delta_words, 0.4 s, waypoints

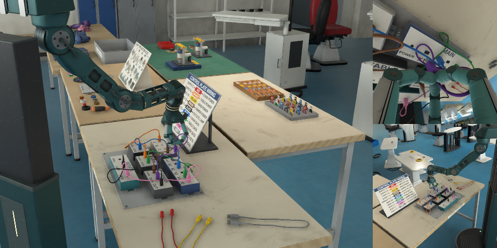R -46 793 1727, 11 92 -38, 39 -39 -84, 0, tips 0 -6 135, 8 5 138, -8 4 138. Base. Camera 1744, 0 37 93, 100 0 0

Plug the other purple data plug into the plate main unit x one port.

R right 2 down 30 away 1 tipnear 1 ccw 1t500505496i488493490m513493490 B500500500
